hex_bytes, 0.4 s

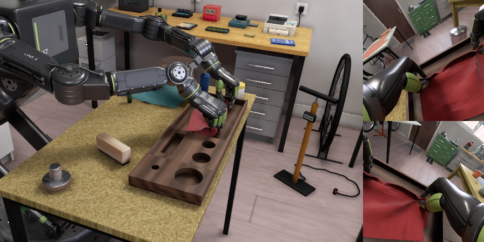R 139 547 955, 19 98 11, 93 -13 -35, 0, tips 15 40 124, 17 56 125, 7 45 63, -10 43 56, -22 42 51. L 196 547 1121, 7 98 -21, -93 14 34, 0, tips 16 -39 123, 17 -54 124, 7 -45 63, -10 -43 56, -22 -42 51. Base. Camera 574, 3 48 87, 100 -5 0

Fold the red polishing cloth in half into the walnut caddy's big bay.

8078297D47728017E3C137ED60E8597DA9CA85B7F97EF8648007D284E8067EA84380B7D47CD8817FA818BF17F39B98577D164A85080180E87880581684E80081884D800800800
